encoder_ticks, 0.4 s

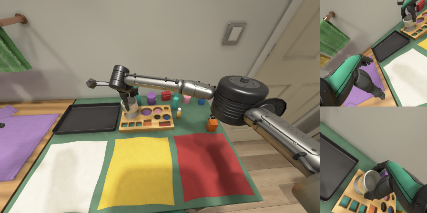R joints 90 3 -89 72 47 -76 74, 590 106 891, 0 -1 -100, 100 1 0, 70, tips 15 4 126, 23 90 127, 6 88 125, -10 42 56, -22 41 51. L joints 107 125 -83 136 89 -67 12, 330 432 1009, -1 1 -100, -100 0 1, 96, tips 15 12 123, 21 -106 124, 4 -106 125, -13 -107 122, -28 -104 102. Torso joints 228. Base. Head -5 36. Camera 149 -7 1282, 71 -7 -70, -9 -100 1
3072,2078,1033,2862,2580,1186,2887,70,15,4,126,23,90,127,6,88,125,-10,42,56,-22,41,51,3261,3471,1103,3591,3061,1283,2179,96,15,12,123,21,-106,124,4,-106,125,-13,-107,122,-28,-104,102,228,0,0,2048,1991,2458

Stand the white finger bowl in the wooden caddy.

3043,2071,1019,2847,2553,1211,2900,56,15,13,126,23,91,127,6,78,124,-10,42,56,-21,41,52,3262,3472,1103,3592,3062,1283,2178,96,15,12,123,21,-106,124,4,-106,125,-13,-107,122,-28,-104,102,228,0,0,2048,1991,2457
